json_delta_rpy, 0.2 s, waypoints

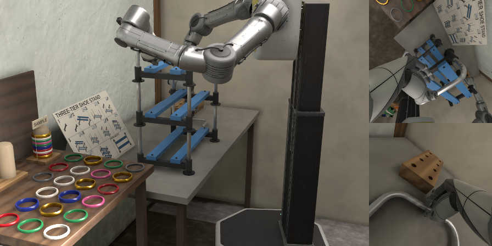R 423 -498 29, 0 0 -100, -30 -95 0, 10, tips 16 36 135, 26 61 135, 7 62 134, -11 44 66. L 514 235 523, -30 -95 -12, 0 -12 99, 29, tips 15 -28 134, 26 -73 135, 7 -73 135, -11 -43 72. Base. Camera 293 2029 809, 6 -95 -31, -100 -6 0

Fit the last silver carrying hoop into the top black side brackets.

{"right": {"position": {"x": -1.1, "y": 0.3, "z": 9.2}, "rotation": {"roll": -0.1, "pitch": 0.1, "yaw": 0.0}, "grip": 0.00, "thumb": {"thumb_x": 3.0, "thumb_y": 32.0, "thumb_z": -13.0}, "index": {"index_x": -3.9, "index_y": -16.5, "index_z": -6.8}, "middle": {"middle_x": -1.0, "middle_y": -12.5, "middle_z": -5.8}, "ring": {"ring_x": 0.0, "ring_y": 0.5, "ring_z": -3.0}}, "left": {"position": {"x": -0.4, "y": 0.6, "z": -0.2}, "thumb": {"thumb_x": 0.0, "thumb_y": 0.3, "thumb_z": 0.0}, "index": {"index_x": 0.0, "index_y": 0.7, "index_z": -0.3}, "middle": {"middle_x": 0.0, "middle_y": 0.4, "middle_z": -0.4}, "ring": {"ring_x": 0.0, "ring_y": 0.0, "ring_z": 0.1}}, "base": {"forward": 0.0, "left": 0.1, "turn_left": 0.0}}
